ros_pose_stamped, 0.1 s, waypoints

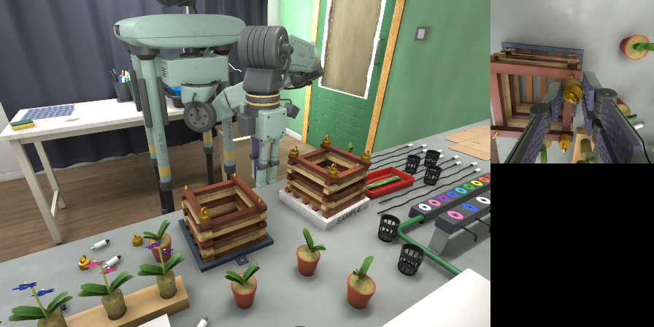R 671 -36 187, 0 0 -100, 100 8 0, 22. Base. Camera 1097 -297 471, -79 41 -46, 47 88 -1
pose: {position: {x: 0.6711, y: -0.0361, z: 0.1874}, orientation: {x: -0.679, y: -0.734, z: 0.001, w: 0.001}}
gripper: {position: 0.0220}
base: {forward: 0.0000, left: 0.0000, turn_left: 0.000}

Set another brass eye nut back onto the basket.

pose: {position: {x: 0.6694, y: -0.0373, z: 0.1464}, orientation: {x: -0.680, y: -0.734, z: 0.002, w: 0.001}}
gripper: {position: 0.0161}
base: {forward: -0.0001, left: -0.0003, turn_left: 0.000}
